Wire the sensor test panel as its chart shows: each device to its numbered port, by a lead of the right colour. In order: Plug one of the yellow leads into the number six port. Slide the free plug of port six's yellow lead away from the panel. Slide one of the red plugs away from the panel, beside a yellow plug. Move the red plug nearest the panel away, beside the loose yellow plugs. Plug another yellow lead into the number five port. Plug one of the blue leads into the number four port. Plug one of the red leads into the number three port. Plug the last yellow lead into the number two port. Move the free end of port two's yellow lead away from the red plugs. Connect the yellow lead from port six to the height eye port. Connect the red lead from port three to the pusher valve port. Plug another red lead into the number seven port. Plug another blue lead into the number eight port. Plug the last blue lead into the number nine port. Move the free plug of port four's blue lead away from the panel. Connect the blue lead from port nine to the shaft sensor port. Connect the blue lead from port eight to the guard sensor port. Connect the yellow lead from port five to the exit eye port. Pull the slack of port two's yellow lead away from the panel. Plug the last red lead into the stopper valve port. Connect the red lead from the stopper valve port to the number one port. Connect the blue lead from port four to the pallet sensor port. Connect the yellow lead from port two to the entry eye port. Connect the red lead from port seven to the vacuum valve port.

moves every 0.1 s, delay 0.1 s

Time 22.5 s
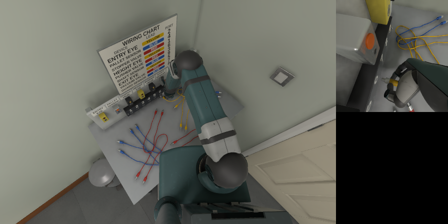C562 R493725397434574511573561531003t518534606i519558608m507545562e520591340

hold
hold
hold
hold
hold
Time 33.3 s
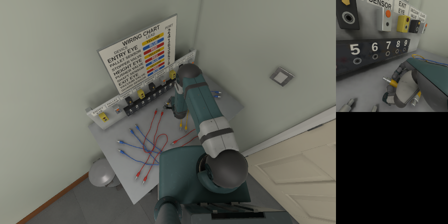C562 R502736391448582525535494593012t517528606i517567608m507543574e524610345

hold
Rm500500501
Rt499500501
Rm501500500
hold
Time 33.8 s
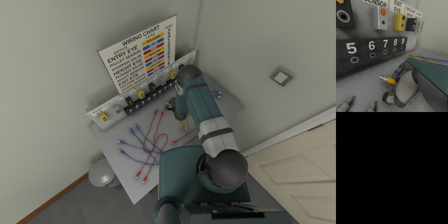C562 R503737390446580527538495592012t518528606i517566608m506543577e524611345

R500502501m500500499
hold
Rm499500499
R500502501500500500500
Rm500500499
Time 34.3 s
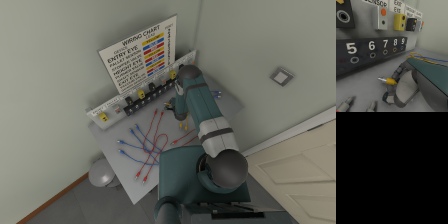C562 R503737390446580527538495592012t518528606i517566608m506543575e524611345

hold
hold
Rm500501500
hold
hold
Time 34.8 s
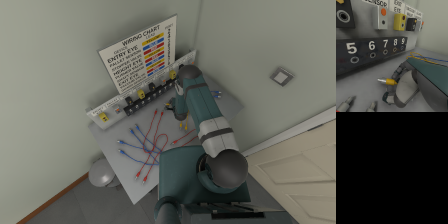C562 R503737390446580527538495592011t518528606i517566608m506543574e524611345

Rt498499501
hold
R500502501501501501500
R499503501502502504500
R498503501502503505500t499499502m500499500
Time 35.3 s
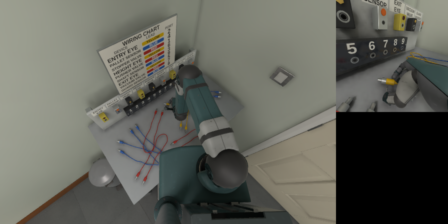C562 R503737390446579527538495592012t517528606i517566608m506544574e524611345

R498504501502503505500
R498504501502502504500
R499504501501501502500
Rt498497502m500500501
hold
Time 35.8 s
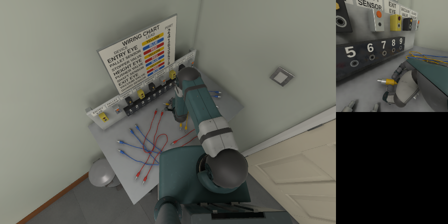C562 R502737390441574532542495590010t518529606i517566608m506543574e523614345

Rt498498502i500499500
R500503501t499503501i500495500
Rt500504500i501495500
Ri501495500
Rt499503500i500495500
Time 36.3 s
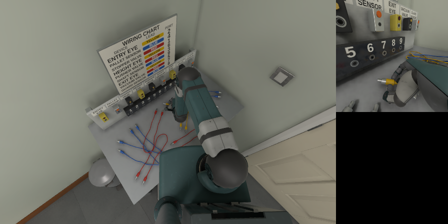C562 R502737390441574532542495590007t518531606i518562608m506543574e523614345

Rt499497500i500495500
Rt499501499i500497498m500501500
Rt499506497i501494496m500500498
Rt500510497i502491495m500500497
Rt500510496m500500497
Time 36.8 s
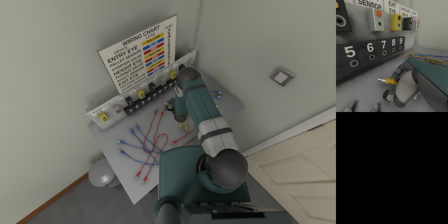C562 R502738390441574532542495590004t519532606i518559607m506543573e524614345

R500501500i502491496m500500497
Rm500500497
Rt499510496i501491496m500500497
Rm500500497
hold
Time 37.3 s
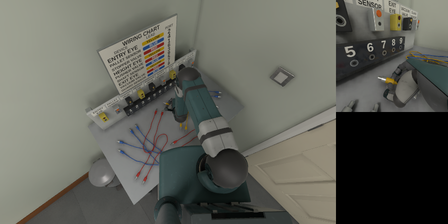C562 R502738390441574532542495590002t519533606i519558607m506543568e523614344

R500499500m500500497
R500495500
R500490500497501501500t500508496i502492496m500501498
R501484500494503503500t500505498i501495498
R501482499488506505500t500504498m500501499
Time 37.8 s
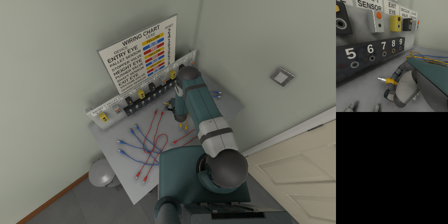C562 R502736390441575531543497590002t518533606i519558607m506544564e523611344

R500481498482510507500m500501499
R500482497477513508500
R500484497473517508500
R499487499474517507500t500506497i501494497
R497491502478515504500t500507496i501493496
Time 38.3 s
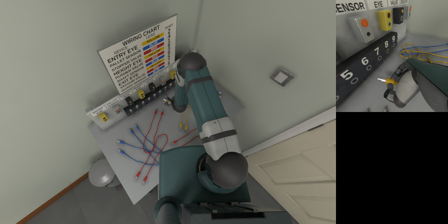C562 R502726388436575518558533574003t518533607i518558608m506545563e524593342

R494496506483511502500t501508496i502492496
R492500510489506501500t501509495i502491495
R491503512494502500500t501508496i501492496
R491504512t500505498i500495498
R494503509t500504498
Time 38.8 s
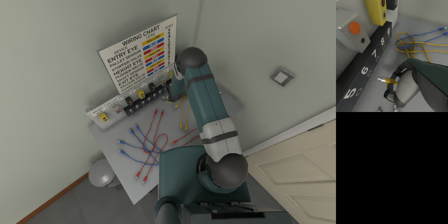C562 R498725391435575509568552552003t518533606i519558607m506545563e522588340

hold
Ri501495498
hold
hold
R498500501498503501500
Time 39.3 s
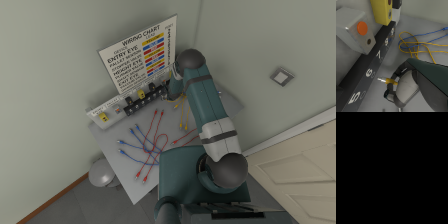C562 R496726393435575508567553552003t518533607i518558608m506545563e522590340

R496500503494507501500
R495500504492509501500
R494500505493508501500
R494500506495506501500
R495500506
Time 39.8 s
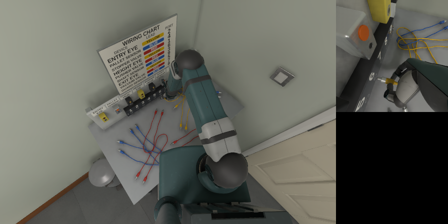C562 R494726395434575508571558539004t518533607i518558608m506545563e521591340

R496499506
R497499505
R497499504t501505498
R498500503t502505498i501494497
Rt502506497i501493496
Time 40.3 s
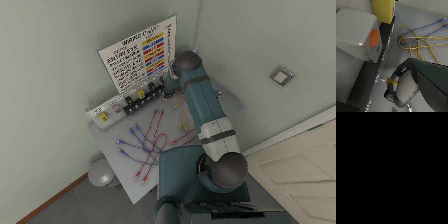C562 R492726397434575508572560535003t517534606i518558608m506545563e520592340

Rt502505498
Rt502506497
Rt502507497i502492496
Rt502509496i502491495
R498500503t503514492i503485491m500500501
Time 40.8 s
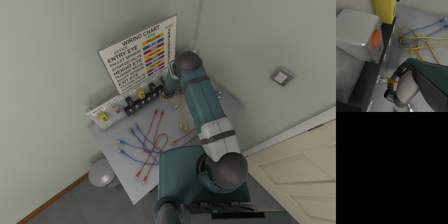C562 R492726398434575508572560536003t518534606i518558608m506545563e520592340

R497499505t503519489i503482487
R495499507i504482488
R494499508t504520489i504482488
R494499509500500500500i504482489m500500499
R493499510
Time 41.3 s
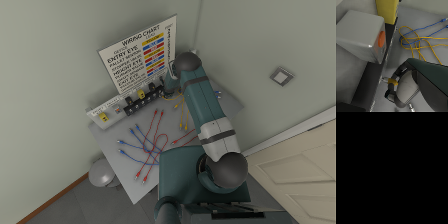C562 R491725399434575508572560535002t516534606i519557606m506545563e519593341

R493499510
R494500509t504519489
hold
hold
R496498506
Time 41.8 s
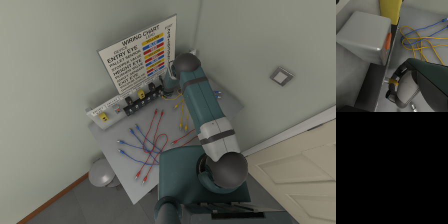C562 R490726400434575508572560535001t514535605i519557607m506545562e518594341

hold
hold
R498498503t504512494i502487494
R500498501t501503499i501496499
Rt500498500i499501500
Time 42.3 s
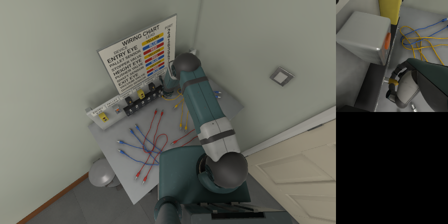C562 R490726400434575508572560535001t514535605i523558608m506545562e519594341

R499499501500500500500t500496501i496503499
Rt500493500i498505499m500500501
R500500500t501492501i498507499m500499505
Rt502496500i497507499m500498507
R501499500t503500500i499502500m500498508
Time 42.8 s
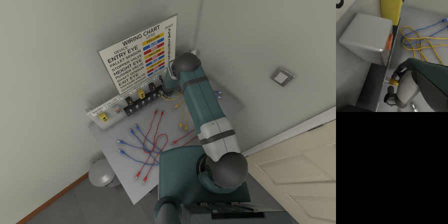C562 R490725400434575509572560535013t514527606i518565607m506544566e519594340

R504495500t502501500m500500506
R508489499500501500500m500501504
R511484497
R514481496501499499500
R515483494503493498500m500500501
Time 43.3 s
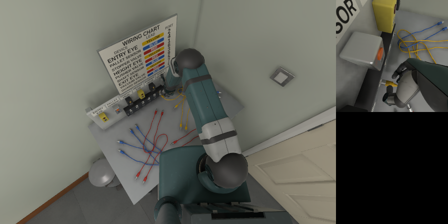C562 R494720399434575509573560534013t517527606i517566607m506544573e521589340

R515487492505486496500
R515493491508478493500
R515499491510472490500
R514503491511468488500
R514504492512467486500
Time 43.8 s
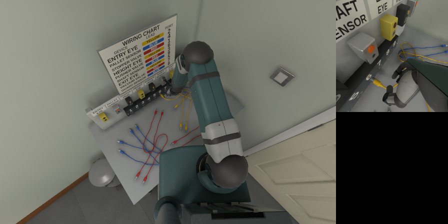C562 R502716394443582497560544567012t517528606i517566607m506544574e526582338

R513503493512466485500
R513503492512467484500
R513503492512468483500
R512503492512468482500
R512504492513468481500
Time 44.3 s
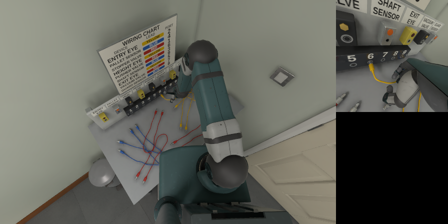C562 R511718390474596491516514598012t517528606i517566607m506544574e529581339

R512507491513469481500
R511510491512471480500
R510513492511474481500
R508517494509479484500
R506519496507484488500
